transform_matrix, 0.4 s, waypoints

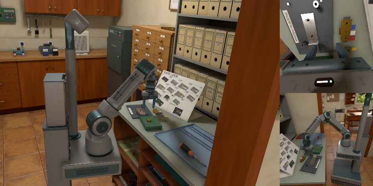R 454 387 65, 0 0 -100, 100 1 0, 61. Base. Camera -33 -1118 750, 25 91 -35, 97 -24 7
matrix: -0.009 1.000 -0.002 0.454 1.000 0.009 0.003 0.387 0.003 -0.002 -1.000 0.065; gripper: 0.061
base: 0.000 0.000 0.000

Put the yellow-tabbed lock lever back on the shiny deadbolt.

matrix: -0.009 1.000 -0.001 0.557 1.000 0.009 0.003 0.337 0.003 -0.001 -1.000 0.054
